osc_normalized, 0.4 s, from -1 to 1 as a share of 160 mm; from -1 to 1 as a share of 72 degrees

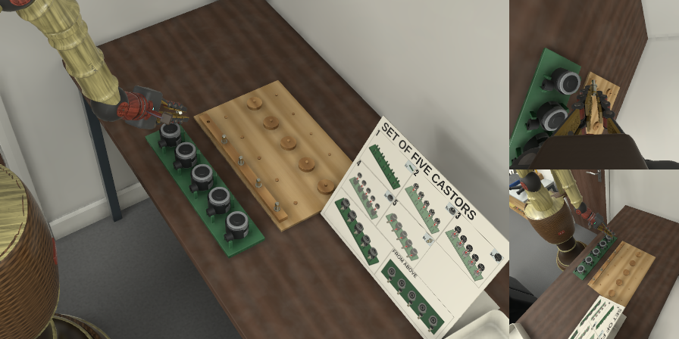R 546 295 110, 57 44 -69, 43 56 71, 9. Base. Camera 432 -1048 1491, 14 62 -77, 97 -23 -1

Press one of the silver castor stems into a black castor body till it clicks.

[-0.301, -0.119, -0.016, 0.296, 0.199, -0.433, 1.00, 0.000, 0.000, 0.000]
